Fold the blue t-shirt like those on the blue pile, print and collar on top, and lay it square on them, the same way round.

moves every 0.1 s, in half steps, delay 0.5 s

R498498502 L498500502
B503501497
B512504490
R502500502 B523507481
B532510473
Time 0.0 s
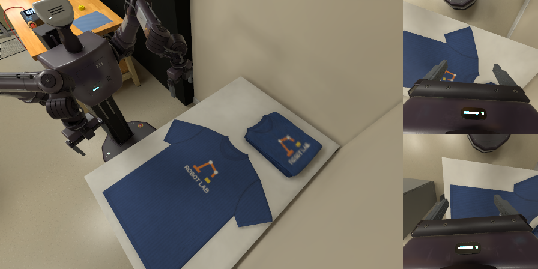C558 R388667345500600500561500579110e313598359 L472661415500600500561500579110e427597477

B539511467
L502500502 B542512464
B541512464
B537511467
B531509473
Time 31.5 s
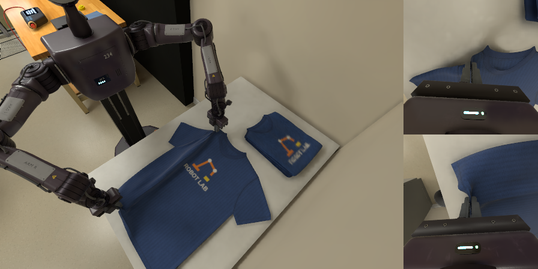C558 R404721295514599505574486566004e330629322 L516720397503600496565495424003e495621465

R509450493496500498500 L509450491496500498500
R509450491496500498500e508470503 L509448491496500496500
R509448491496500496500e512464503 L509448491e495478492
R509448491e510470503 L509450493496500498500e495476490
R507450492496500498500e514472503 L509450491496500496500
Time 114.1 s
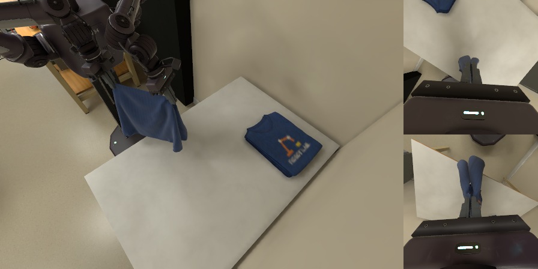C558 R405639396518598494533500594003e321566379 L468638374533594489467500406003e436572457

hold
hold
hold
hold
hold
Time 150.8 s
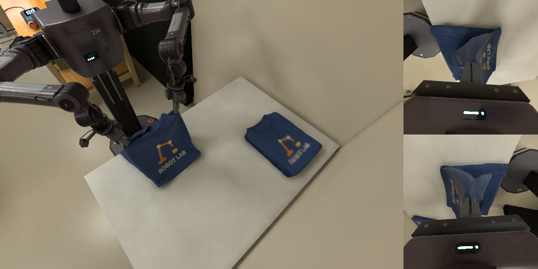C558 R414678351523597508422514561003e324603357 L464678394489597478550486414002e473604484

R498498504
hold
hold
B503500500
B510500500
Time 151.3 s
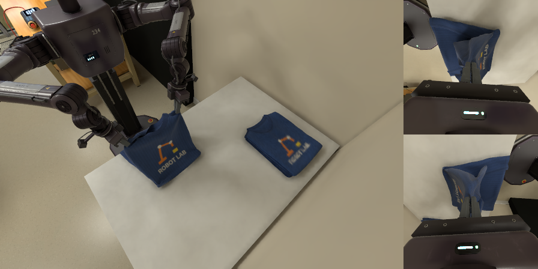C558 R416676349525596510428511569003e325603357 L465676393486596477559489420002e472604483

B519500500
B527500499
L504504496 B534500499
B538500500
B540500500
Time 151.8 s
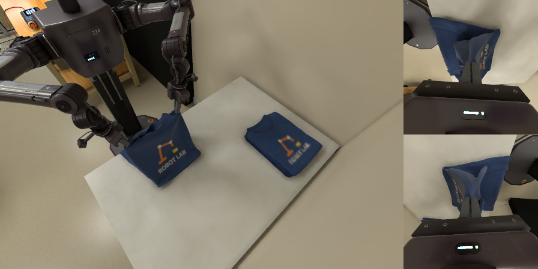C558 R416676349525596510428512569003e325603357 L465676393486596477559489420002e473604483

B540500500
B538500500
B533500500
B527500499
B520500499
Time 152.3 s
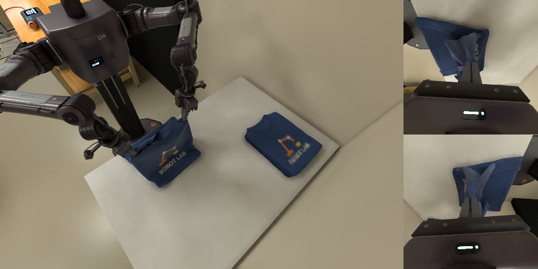C558 R426676337525596510428511569003e336603346 L476677380486596477559490420002e483604471

B511500500
hold
hold
hold
hold
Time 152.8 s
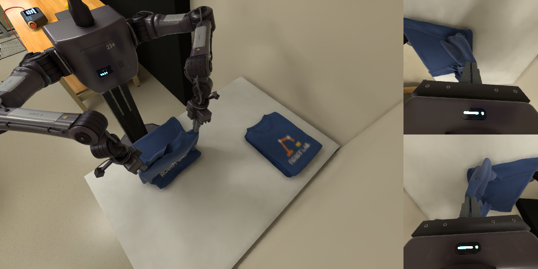C558 R439676322525596510429511569003e347603331 L489676365485596477559490420002e496604457

hold
hold
hold
hold
hold
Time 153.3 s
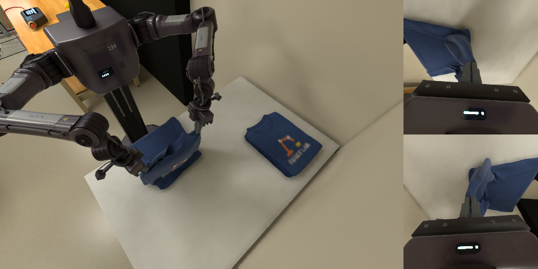C558 R440676321525596510429512569003e349602329 L490676364486596476559489420002e498604455

hold
hold
hold
R500492502502502500500 L498492502500498502500
R500482502504504500500 L498482502500498504500e494486494
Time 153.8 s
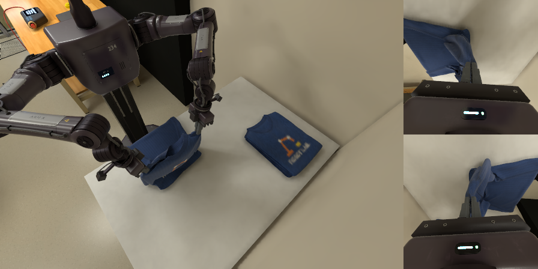C558 R440676320525596510429511569003e349603329 L490676363486596477559489420002e497604454

R500472500508504501500e512484505 L502472502502496506500e489476489
R500468500508504501500e513476509 L502468500501496508500e489478487
R500466500510504501500e515478509 L500466498501494508500e489478487
R502464500510506501500e515476509 L502464500501494508500e489476487
R502464498510506501500e515474511 L502464500501496510500e489478487
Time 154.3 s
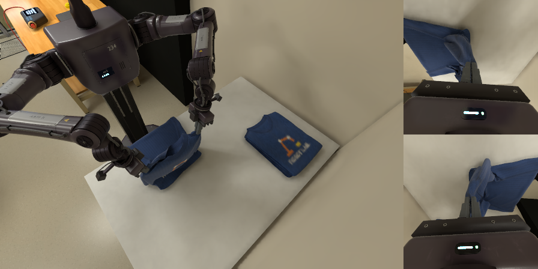C558 R440676320525596511429511569003e349602329 L490676363485596477559490420002e497604454

R500466500508506501500e515480509 L500468500501494508500e487480487
R500472500508504501500e515486507 L500472500502496506500e487482487
R500480500506502500500e515488507 L500478502502496506500e489484487
R498488500 L500488502
hold
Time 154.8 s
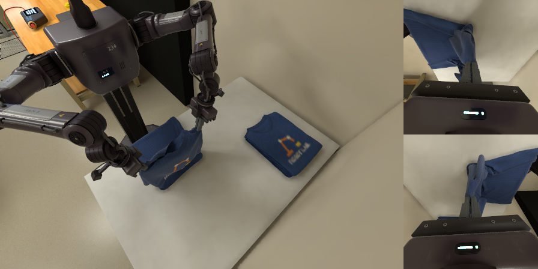C558 R441667320525595517432505573003e351597331 L491667363479595477563495422002e495597454

L498498504
hold
hold
L498498502
hold
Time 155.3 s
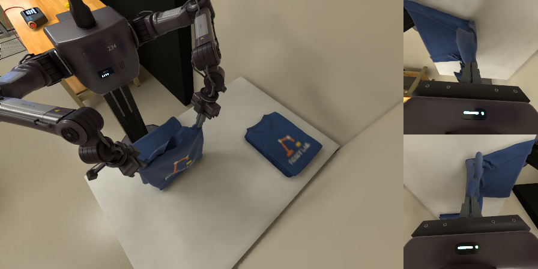C558 R442661319526594522434500575003e353592333 L491661362474594477566500425002e493592453

hold
hold
hold
hold
hold
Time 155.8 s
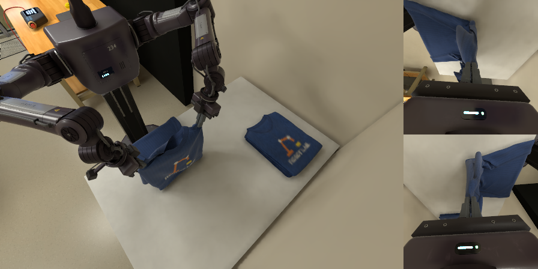C558 R442661319526594522434500575003e353592333 L491661362474594477566500425002e493592453

hold
hold
hold
hold
hold
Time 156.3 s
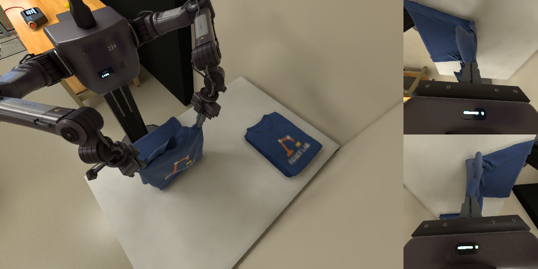C558 R442661319526594522434500575003e353592333 L491661362474594477566500425002e493592453

hold
hold
hold
hold
hold
hold
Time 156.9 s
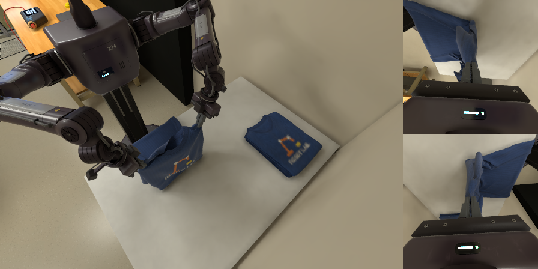C558 R442661319526594522434500575003e353592333 L491661362474594477566500425002e493592453

hold
R504506496 L504506496
R509512489 L509514491
R513520483 L515520483
R518524479500502500500 L520524479
R520528475 L522526476
R522528474 L524528476
R522528474 L524530476
R522528474 L524530476
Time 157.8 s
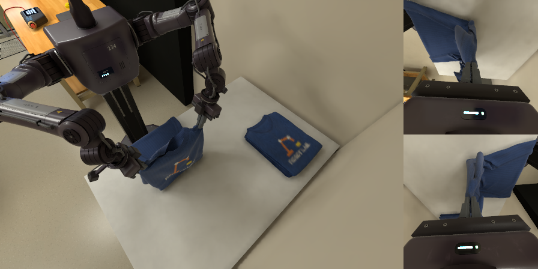C558 R443662318526594522434500575003e355593333 L492662361474594477566500425002e493593451

R520528473 L522526476
R518526477 L518524479
R513520483 L515520483
R509514489 L511514489
R502506496 L504506496
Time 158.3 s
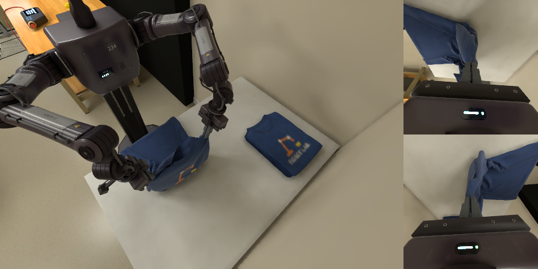C558 R449670310526594523434500575003e364597334 L499670354474594478566500425002e490597442

hold
hold
hold
hold
hold
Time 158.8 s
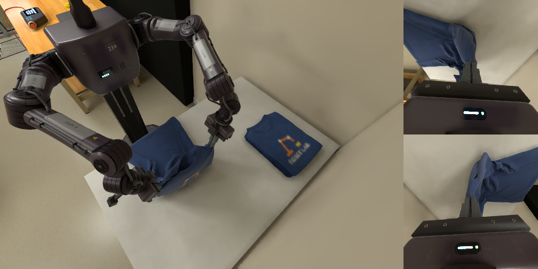C558 R454677304526594522434500575003e375602336 L505677348474594478566500425002e486602432

hold
R496500506
hold
hold
R496500504
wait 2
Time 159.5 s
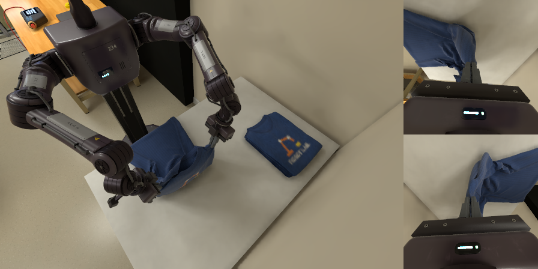C558 R455677303526594522434500575003e375602337 L505677347474594477566500425002e486602432

L496500506
R494498506 B501500500
R493498508 L493498508 B502500500
R493498510 L493498508 B503500500
R491500511 L493500510 B504500500
R489500511 L491500513 B505500500
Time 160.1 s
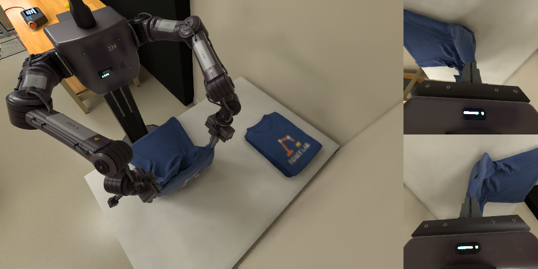C558 R454677304526594522434500575003e375602336 L505677347474594477566500425002e486602432

R489500513 L489500513 B506500500
R487498515 L487498515 B508500500
R485498515 L487498517 B509500500
R485500517 L487500517 B509500500
R484500519 L484500519 B510500500
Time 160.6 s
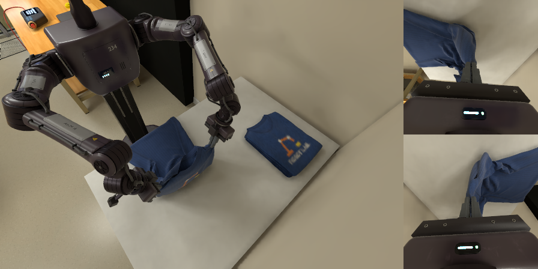C558 R454677304526594522434500575003e373602334 L505677347474594477566500425002e488602433

R482498521 L482498521 B511500500
R480498523 L482498521 B512499501
R480500523 L482498523 B513499501
R480498523 L480498523 B514500500
R480498523 L478500522 B514500500
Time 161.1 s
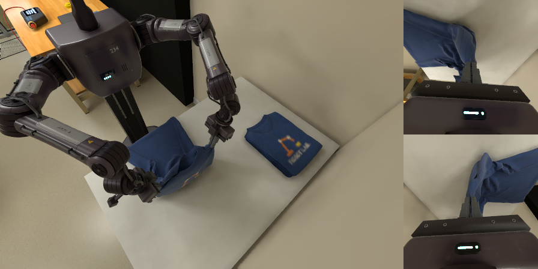C558 R454677304526594522434500575003e370601329 L505677348474594477566500425002e494601435

R478498524 L480500527 B515500500
R478498526e480498496 L478498528 B515500500
R478498526e480494498 L478496526 B516500500
R476500528 L478498526e505496518 B516500500
R476498526502500500500 L478500526 B516500500
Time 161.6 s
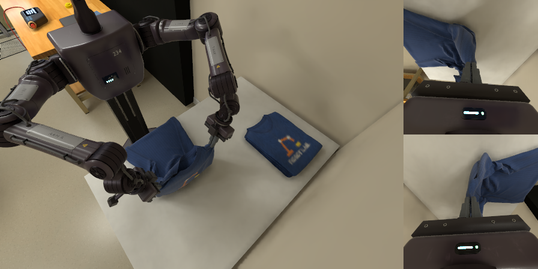C558 R454677304526594522434500575003e367601321 L505677348474594477566500425002e502601437

R476498526 L476500526 B516500500
R478498526 L476498528 B517499501
R478500528 L478498528 B517499501
R476500526 L478498526500502500500 B517500500
R476498526 L476498526 B517500500
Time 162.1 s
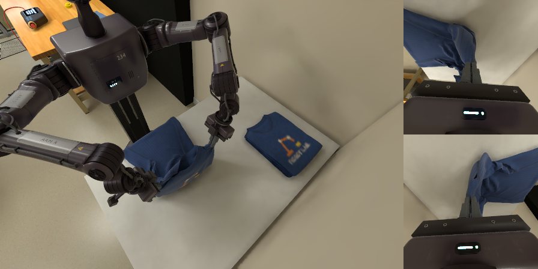C558 R454678304526594522434500575003e364600313 L505677348475594477566500425002e510601438

R478498528 L478498526 B516500500
R478498528 L478498526 B516500500
R476498526 L478498526 B516500500
R478498524 L478498526 B515500500
R480500525 L478500524 B515500500
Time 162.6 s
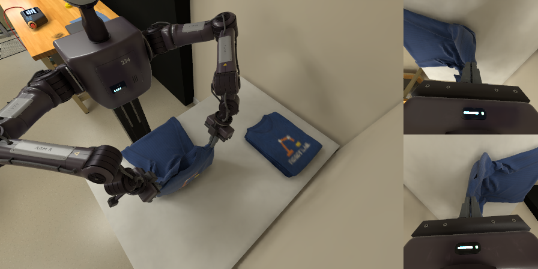C558 R454678304526594523434500575003e363601305 L505677348474594477566500425002e518601439

R480498525 L480498525 B515500501
R480498523 L482498523 B514499501
R482500521 L482500521e499496510 B513499500
R480498521 L480500521 B512500500
R482498519 L482498519 B511500500
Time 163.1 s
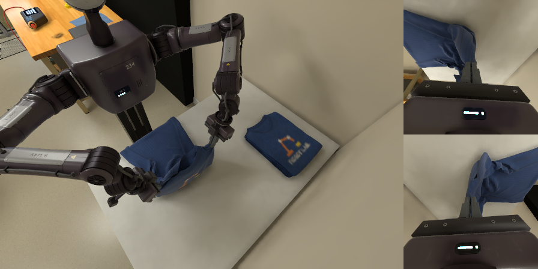C558 R454677304526594523434500575003e361603298 L505677348474594477565499424002e525602439

R484498519 L486498519 B511500500
R487498517 L487498517 B510500500
R489500515 L489498515 B509500500
R487500513e492496501 L489498513 B508500500
R487498511 L489498511 B507500500
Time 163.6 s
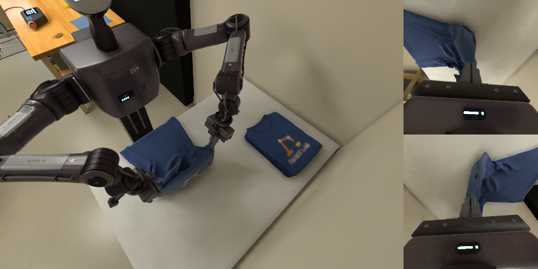C558 R454677304526594523434500575003e361604293 L505677348475594477565500424002e530603438

R491496511 L489498511 B505500500
R493498510 L491498509 B504500500
R493498508 L495498508 B504500500
R496500506 L496500506
hold
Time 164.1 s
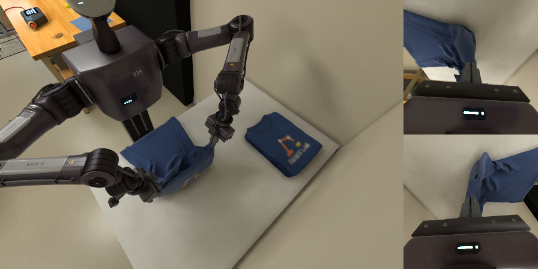C558 R454678304526594523434500575003e361604289 L505677347474594477566500424002e533603437

hold
hold
hold
hold
hold
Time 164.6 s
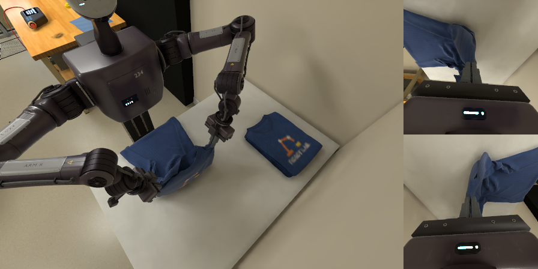C558 R454677304526594523434500575003e361604288 L505677347474594477565500424002e535604437

hold
hold
hold
hold
R502506496 L504506496
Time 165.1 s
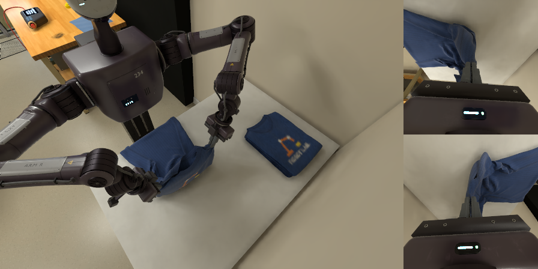C558 R454677304526594523434500575003e361604288 L505677348474594477565500424002e535604437

R509512491 L509514491
R513518485 L513518487
R516522481 L515522483
R516526481502500502500 L518526481502500500500
R518528479 L520528479
R520530475 L520530477500500502500
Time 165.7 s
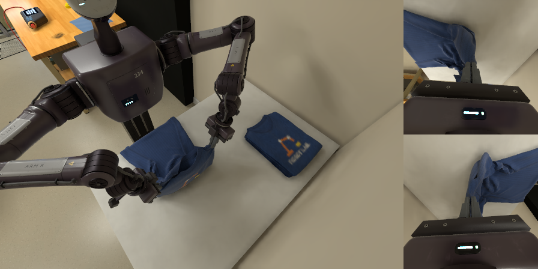C558 R455679303526594523434500575003e362604288 L505678347474594477565500424002e535604436

R522532474500502500500 L522532476
R522534474 L524536474502498500500
R524536472502500502500 L526538472502498500500
R525538468 L526538470
R527540468 L528538470502500502500
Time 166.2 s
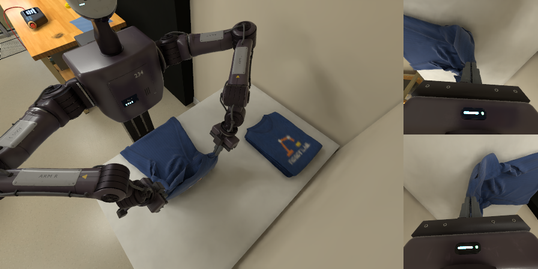C558 R460686297524594524434498575003e368606286 L511686341474594479565501424002e535606430

R527540468500502500500e550512500 L529540468e490512449
R527540468 L529542468
R529540466500502500500 L527540468500500500500
R527542468502500502500 L526540470502500500500
R527540466 L528540470
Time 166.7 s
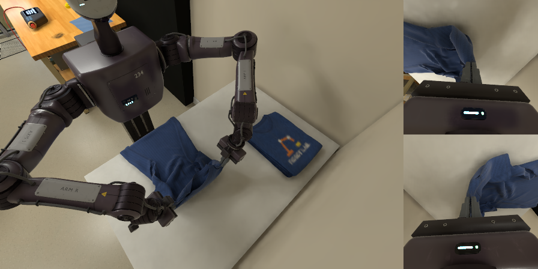C558 R466695290523594525434496575003e378610285 L517695334473594479566503425002e535610421

R527538468 L528540470502498500500
R526538470500502502500 L526538470
R524536470 L524538472500500502500
R524534472500500500500 L524536474500500502500
R522534474502500500500 L524534476
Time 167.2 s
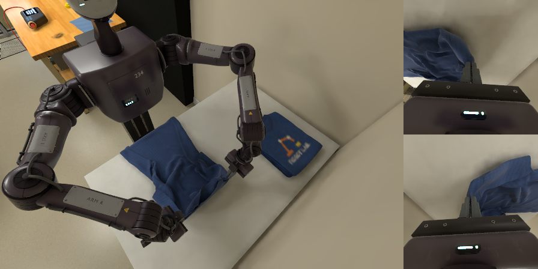C558 R475708279522594527434494575003e391614286 L526708323471594482565505424002e532614408

R518532475 L522530478502500500500
R518528477500502502500 L520528479
R516524479 L516524481
R513522483 L513522485500498500500
R509518487 L513518489
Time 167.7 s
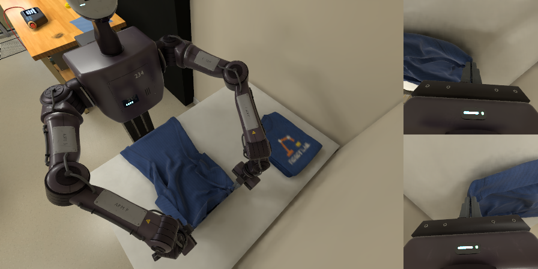C558 R483719270521594528434493575003e406622290 L534719315469594482565507424002e526622394

R507512492 L507512490
R502504498 L500504498
hold
hold
hold
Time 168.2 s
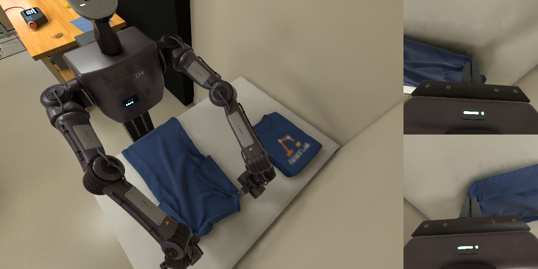C558 R488727264520594529435491575003e422633300 L540727309468593483565509425002e514633380

hold
hold
R494494506
L493494510
R492494505
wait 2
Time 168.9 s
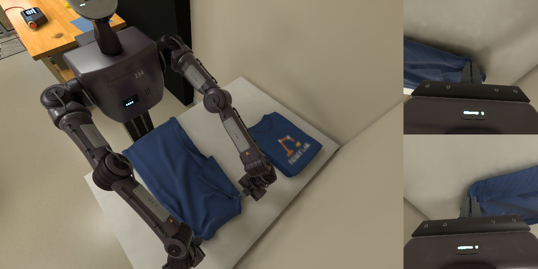C558 R490729263521594528435492575003e426638305 L541729307469594483566508425002e509638377

hold
hold
R498496502496500498513 L498496504498500496514
R500496498492500495519 L502496500496500494520
R500494496492500495500 L504496500495500492500
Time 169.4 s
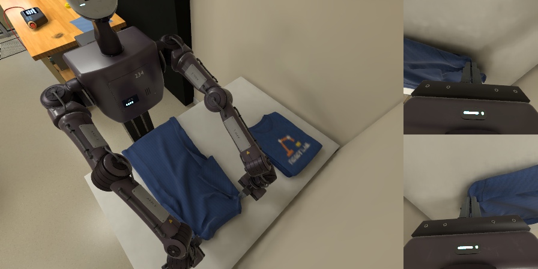C558 R489728263521594528435492575003e425637304 L541728307469594483566508425002e510637377

R498496498492500497518 L502496500495500492521
R500496500490500495500 L502494500494500494500
R500494500490500495506 L502494502494500494506
R498494498492500495500 L502496500495500492500
R500496498492500495500 L502496500495500492500
hold
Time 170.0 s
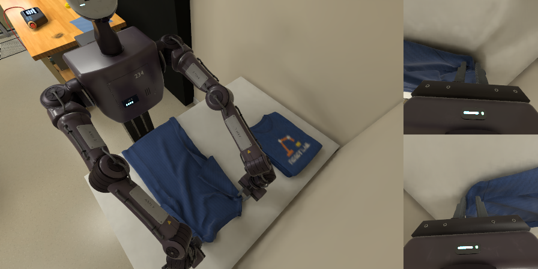C558 R490728261523594524434497575028e424636303 L542728306473594481566503425028e511636378

R496496504498500500500 L498494506
R496488504498500500500 L496488504498500498500
R496478502496500500503 L498480504498500494503
R496468502492500499500 L502470506499498492500
R496462502490502499505 L502462504499498492505
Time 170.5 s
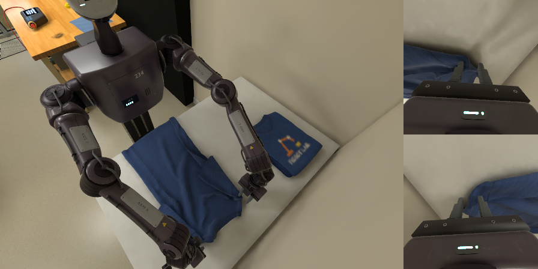C558 R492727259527595517434505575034e420633299 L544728305480595476565495425034e516633382

R494462498492502499500 L502460504499500492500
R496464498492500499500 L502464502499500492506
R498468498492500499500 L504468502498500494500
R496474502494500502500 L502474504500500494500
R489478511 L493476511
